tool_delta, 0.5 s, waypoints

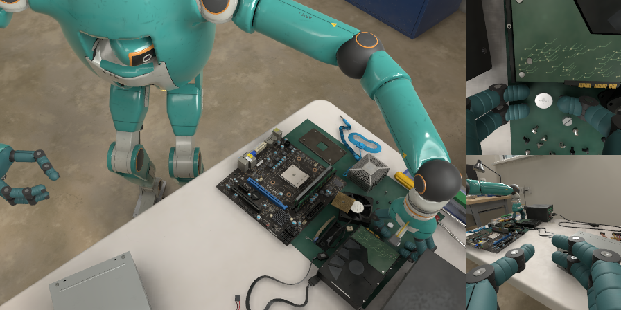R -343 654 436, 94 9 -32, -32 0 -95, 20, tips 0 -19 146, 12 18 146, -12 18 147. L 346 834 403, -1 100 -1, -69 0 72, 29, tips 0 24 129, 12 -22 130, -12 -22 130. Camera 835, 0 79 61, 100 0 0

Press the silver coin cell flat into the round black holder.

R500500500500500500501t500500500i500500500m500500500 L500500501500500500487t500494500i500508500m500507500
